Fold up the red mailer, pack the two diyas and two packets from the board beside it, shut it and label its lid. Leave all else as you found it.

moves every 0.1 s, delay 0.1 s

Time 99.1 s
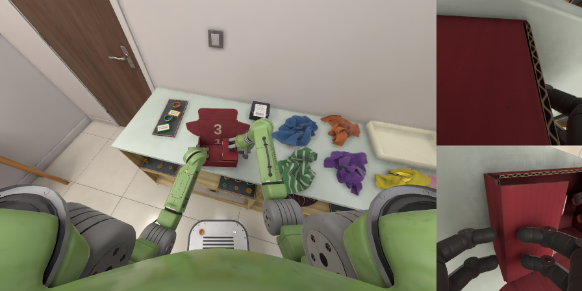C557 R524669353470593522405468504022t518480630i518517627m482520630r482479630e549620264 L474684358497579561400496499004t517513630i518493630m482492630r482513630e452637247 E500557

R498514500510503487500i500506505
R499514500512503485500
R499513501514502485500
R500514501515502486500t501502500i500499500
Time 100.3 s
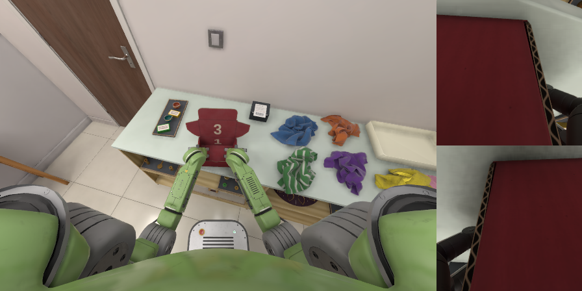C557 R525682356507579561400503507012t519485627i518513627m482511626r482485627e549631246 L474684358497579561400496499004t517513630i518493630m482492630r482513630e452637247 E500557

R501501498i500491495
R501501499t499507497i500492496m500488493
R502501499m500488492
hold
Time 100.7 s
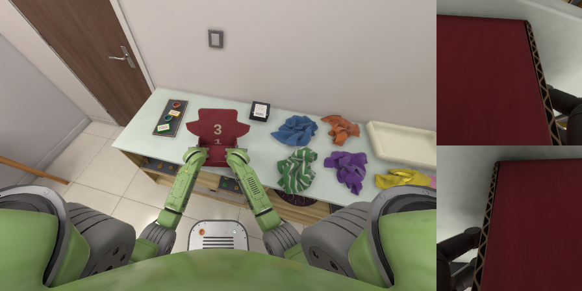C557 R526682356507579561400503507009t518487627i518512627m482510626r482487627e550631246 L474684358497579561400496499004t517513630i518493630m482492630r482513630e452637247 E500557

Rm500487491
Ri500492497
hold
R501502499t501504497i500495498m500489492r500511494 Lt501488493i500517488m500516489r500478484
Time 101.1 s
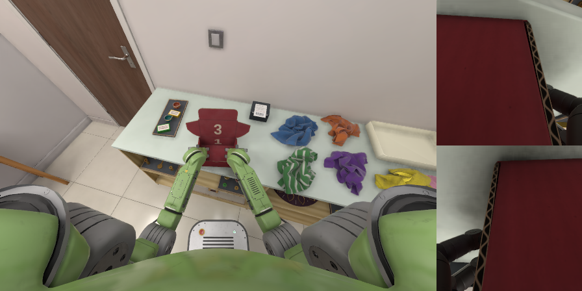C557 R526682356507579561400503507008t518487627i518511627m482510626r482487627e550631246 L474684359497579561400497499004t517513630i518493630m482492630r482512630e452637247 E500557

R500505499t501503499i500498500m500492494r500509496 Lt501490494i500514490m500514491r500481486
R500510499t500501500i500500501m500493495r500507497 Lt501493496i500510494m500510494r500486491
R500513498i500502502r500505498 Lt500498499i500504498m500504498r500494497
R500516497500501500500t500500501i500503502m500494495r500504498 Lt499500500i500499500m500499500r500499500
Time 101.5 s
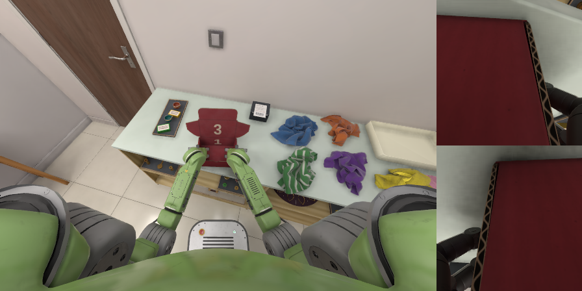C557 R526682356507579561400503507009t518487627i518512628m482510626r482487627e550631246 L474684359497580560400496499005t518513630i518493630m482492631r482513631e452638248 E500557

R500520497i500497497m500498500 Lt499501500r500501500
R500522497i500497497m500500501r500504499 Lt500501500i500498500m500498500r500501500
R501522497t500501499i500499499m500501501r500502500 Lt500502499i500497500m500497500r500501499
Ri500502502m500502500r500501500 Lt500505500i500492500m500493500r500504499
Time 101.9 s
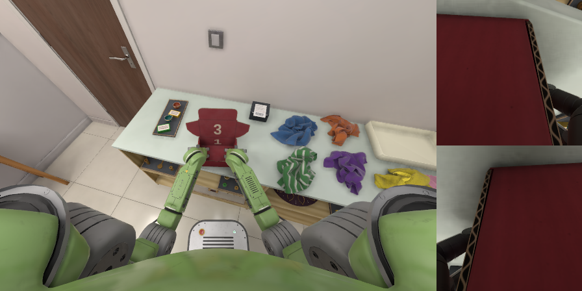C557 R525684357508580560400503508010t519484629i518510627m482509625r482485627e549631248 L475683359497579561400497499009t518516631i518491630m482490631r482516632e452638248 E500557

R502519498t500501499i500504502m500502500r500501500 Lt500507499i500489500m500490499r500507498
R503518498503499500500t500500499i500504501m500503500r500500499 Lt501506500m500491500r500507499
Ri500503501 Lt501501500r500503500
Lt501498500r500499500
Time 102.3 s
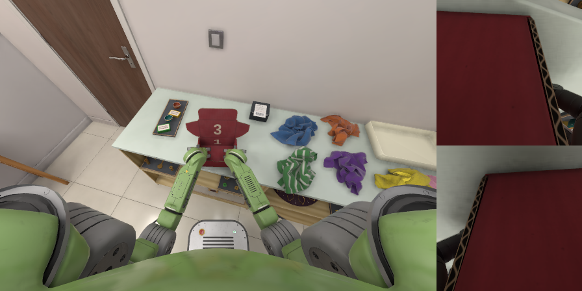C557 R525685356509581558401505509016t519482628i518514628m482511625r482483628e549631249 L475683359497579562400497499026t518523631i518481630m482481630r482522630e452638248 E500557

hold
Rt500502499r500503500
R504514498t500501499i500504501m500502500r500501500 Lr500499500
R504507498 L499499501
R504499498i500505501 L497498500
R504490498501498502500 L496494499497501499500
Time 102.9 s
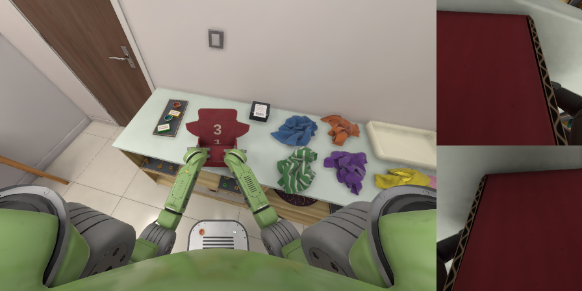C557 R525685356509581558401505509018t518482628i518516629m482513625r482482628e549631249 L475683359497579562400497499025t519521630i518480630m482479631r482520630e452638248 E500557

R503481498498498504500i500501500 L497488497493503498500
R501472498491498505500t499501499i500499500 L499479496488504497500
R501468497484498505500 L499472496482504497500
R500464498478498505500t500502498m500498500 L500467497477503497500
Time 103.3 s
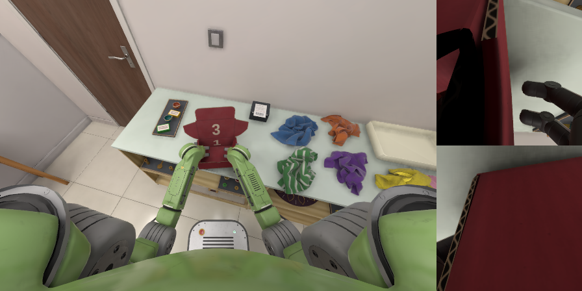C557 R525679354505585553400501507022t518481628i518519629m482515626r482483627e549629249 L473679357500584554400499502025t519521630i518480630m482479631r482520630e452636249 E500557

R499465497475498505500t500502498i500499500 L501465498475502497500e509479553
R494472497476498507500t500503498e494481527 L505472497475502496500e508476549
R488483497478498509500m500498499 L512483496477502494500
R482494497480498510500m500498499 L518495494479502492500
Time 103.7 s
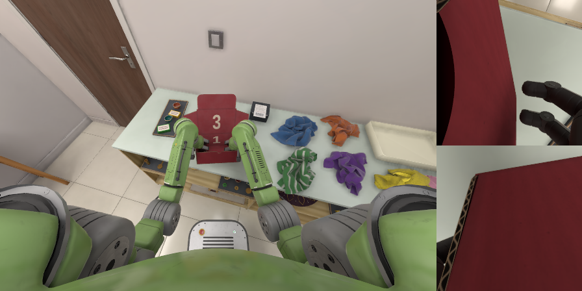C557 R524668352497597525400495505022t518480628i518517629m482515626r482483628e545621263 L474668355506597525400505505025t519521630i518480630m482479631r482520630e456629267 E500557

R477499498482498511500t501506497r500502499 L523501494481502491500i500500501
R480500498489499509500t501510495m500498499r500506498 L520501495488502493500m500501499r500494497
Rt501500501i500499500m500502504r500504499 Lt499485494i500506498m500507497r500482493
Rt501507499i500490496m500495501r500515495 Lt499476490i500514493m500514493r500469488
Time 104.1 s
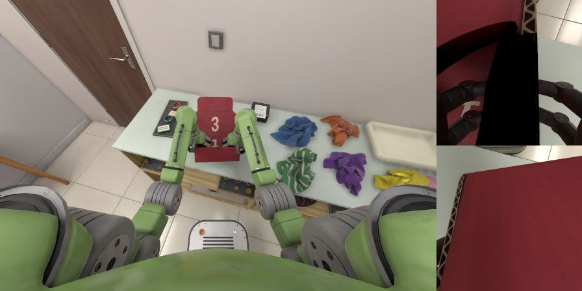C557 R519668350485599501401485505033t518469631i518518629m482513625r482473631e544616274 L478668352515599500401515505040t519535635i518480631m482479631r482540635e457622278 E500557

Rt501515496i500483491m500488495r500525489 Lt500470486i500520488m500520489r500461482
Rt500522493i500481489m500484491r500532485 Lt500472487
Ri500487493 Li500508496m500508496
Rt500520493i500495498m500495498 Lt500479490i500500502m500500502r500472486
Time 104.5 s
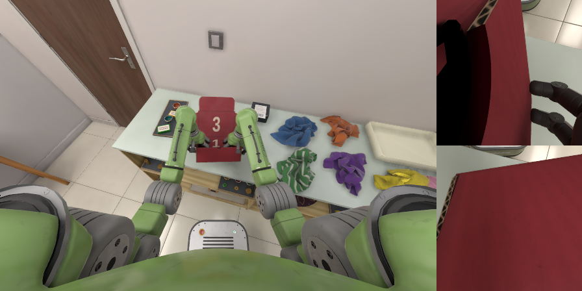C557 R520668350484599501401484505024t518465633i518504623m482504623r482469632e544616275 L478668352515599499401515505013t518527633i518497621m482498621r482531632e457622278 E500557

Ri500499501m500500502 Lt501482491i500496504m500496505r500475489
Lt501485493i500493505m500492506r500480492
Lt500488494i500491505m500491505r500484494
Lt499486493i500495503m500494502r500481493
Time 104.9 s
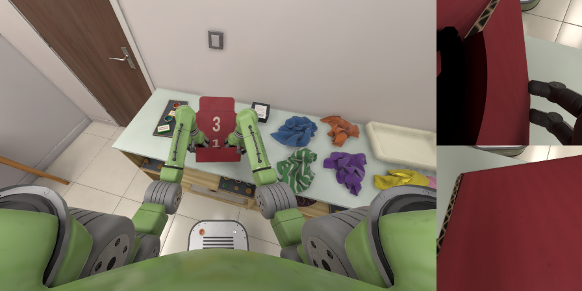C557 R520668350485599501401485506016t518467632i518500622m482500622r482471631e544616274 L477667352515599499401515505015t519527633i518495624m482496624r482531632e457622278 E500557

Rm500499499 Lt500479490i500504498m500504497r500472488
Lt500475486i500510493m500510493r500466483
R487499501502500502500 L515500500502500497500
R487502502506501502500 L516504502506501496500t500476487i500505497m500505497r500468484
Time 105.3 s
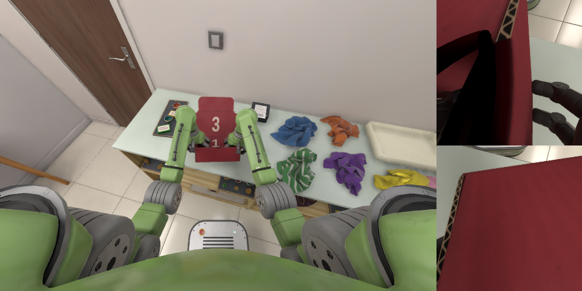C557 R520668350485599501401485505015t518468632i518500622m482501622r482472631e544616275 L478667352515599499401515505017t519529633i518495624m482495624r482533633e457622278 E500557

R486506503510501501500 L517507504510502496500t500478489i500500501m500500501
R486507504513501501500 L517509505513503496500t500481491i500497503m500496503r500474488
R487507505514501501500 L517509505513503496500t499485494i500493505m500492506r500479492
R487507505514502501500 L517509505513504496500t499488495i500490505m500490505r500483494
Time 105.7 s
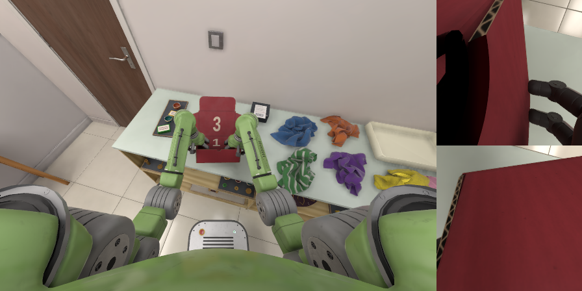C557 R521671352486598512401485505015t518468632i518500622m482500622r482472631e545620269 L478670355516598510401515508011t520526632i518498622m482499622r482530632e456626274 E500557

R487508505514502500500 L516510506514503496500t499490496i500490505m500490505r500486495
R488508505514501500500 L515510506514503496500t499483492i500499500m500499500r500477491
R489508505514501500500 L514510505514503496500t500476487i500509493m500510493r500468484
R490508505514501500500 L513510505514503496500t500474487i500512492m500512492r500466483
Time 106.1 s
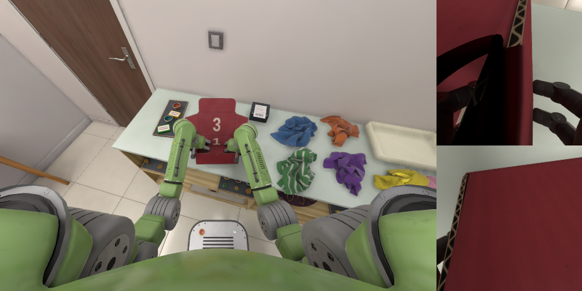C557 R521675354488595529401486505014t518470631i518500622m482501622r482473631e546625261 L479674358519595526402516514026t519531634i518489627m482489627r482534633e455632267 E500557

R489508505514502500500 L513510505514503496500t500476488i500508495m500508495
R488508505514502501500 L515510504513503496500t499481492i500500502m500499502r500474488
R488507505513501501500 L515510504513503497500t499486494i500493505m500492506r500481492
R488506506512501501500 L514510503512503497500t499489495i500490506m500489506r500485494
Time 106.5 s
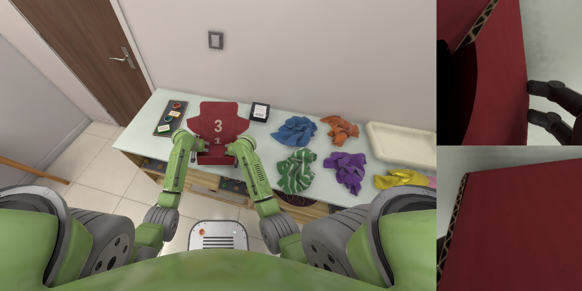C557 R522679356491589546401487506014t518470632i518500622m482500622r482473631e548630253 L479678361522588542403515519011t519525632i518498622m482499621r482528631e454636260 E500557

R488506505510500500500 L514509502510503497500t500491495i500490505m500490505r500488496
R488505504507500500500 L512507501t500488494i500495502m500495502r500484494
R489503503 L511506499503501498500t500481490i500505496m500505496r500475489
R489502503 L511506498t499475487i500513492m500512492r500468484
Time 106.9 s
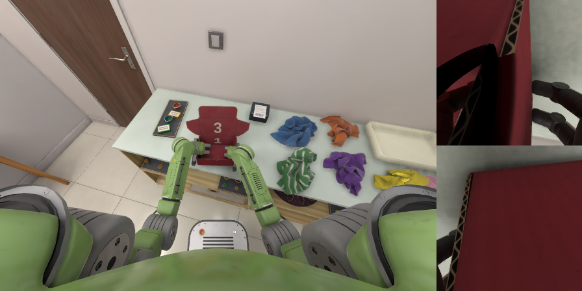C557 R522683357493582556401488506012t518472631i518500622m482501622r482475630e549632248 L479682364525582551404514524026t519530634i518488628m482488628r482533633e453638255 E500557

R489501503t500512496r500524488 L511506497r500468484
Li500506497m500506497
Lt501482491i500498502m500499502r500476489
Lt502486494i500493505m500492506r500483494
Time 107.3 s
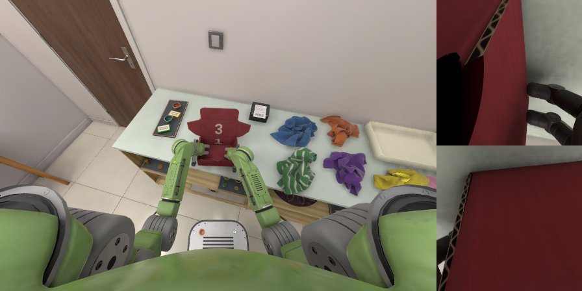C557 R522685357494582557401488506013t518471631i518500622m482500622r482474630e549633247 L479684364525581553404514523010t517525631i518498621m482499620r482527630e453639254 E500557

Lt501489496i500490506m500490507r500486496
Lt500491496i500489505m500489505r500490497
R490497503 L511502498i500493503r500487496
R492498503 L509503498t500483492i500503498m500502498r500478492
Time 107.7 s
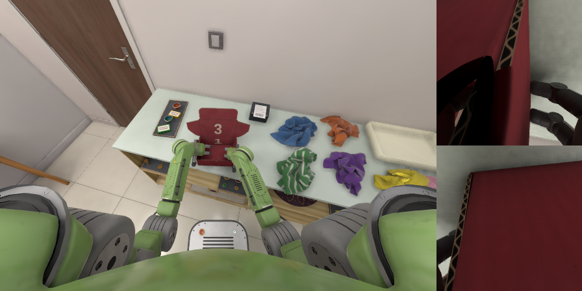C557 R522685357493582557401488506012t518471631i518500622m482500622r482474630e549633248 L479684363525582552404514523023t518529634i518489627m482490627r482532632e453639254 E500557

R494499502 L507505498t501476488i500512493m500512493r500470486
R494500502t500509497r500521491 L506506498t501479490r500472488
R495500502t500504499m500499500r500509497 L505505498t500494498i500501500m500501500r500490498
R497500502t500500501m500501500r500500501 L505504498t499507503i500491505m500490505r500506503
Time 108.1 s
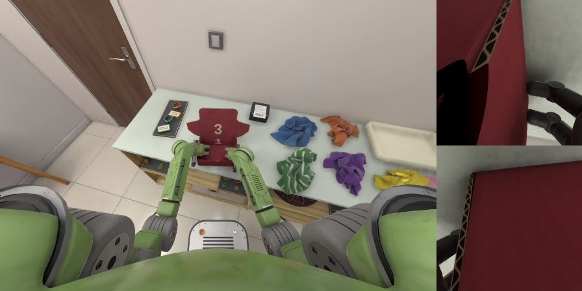C557 R523685357493582557401488506011t518473631i518500622m482501622r482476630e549633248 L478685364525581553404514524011t519523631i518496623m482497623r482526630e453639255 E500557

R500500502t500499502i500501500r500499500 L502503498t499508504i500489505m500489505r500508504
R503500502t500500502i500502500m500502500r500498500 L498503498500500501500t499507505i500491503m500491503r500507505
R504500501500500498500t500499504i500503500m500502500r500497500 L495500497500497503500r500504504
R505498499500500496500t500496507i500506501m500505501r500495500 L495498495501494504500t500503501i500493502m500492502r500501501
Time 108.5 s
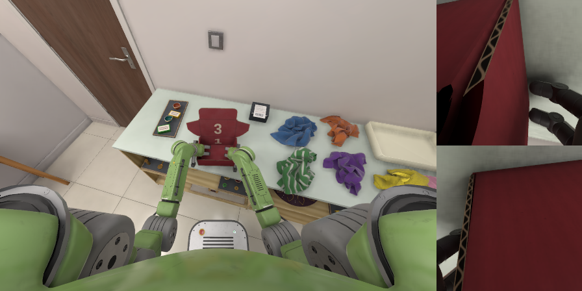C557 R523685358492582557401487505013t518471633i518501622m482502622r482474630e549633248 L478686364526581553404515524027t518530635i518487627m482487627r482533634e452639254 E500557

R504497498501499495500t500491508i500517505m500516505 L496496494501493505500t500503500r500499497
R504496498501499495500t500491506i500527507m500522506 L496494494501492505500i500495501r500497495
R503497499500500495500t500495502i500533506m500522506 L496494494501492506500t500501498i500492501m500493501r500497496
R503497499500500495500t500499498i500529503r500499500 L496495494501492506500t501500497i500489501m500490501
